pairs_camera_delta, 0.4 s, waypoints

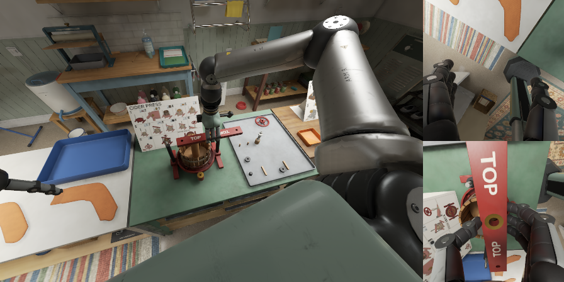R -7 -29 673, -2 61 79, 26 77 -59, 38, tips 0 -28 144, 23 28 146, 0 28 146, -23 28 146. L -481 161 341, -17 70 69, 77 -34 54, 126, tips 0 76 145, 23 -74 147, 0 -74 147, -23 -74 147. Base. Head -24 52. Camera 1593, 1 -61 -79

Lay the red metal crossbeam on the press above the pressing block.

R: position x=-73 y=-13 z=+12 rotation rx=+0.0 ry=+0.4 rz=-0.3 grip=-15 thumb thumb_x=+0 thumb_y=+24 thumb_z=-8 index index_x=+0 index_y=-14 index_z=-4 middle middle_x=+0 middle_y=-14 middle_z=-3 ring ring_x=+0 ring_y=-15 ring_z=-4 | L: position x=+0 y=+0 z=+0 | base forward=+0 left=+0 turn_left=+0.0
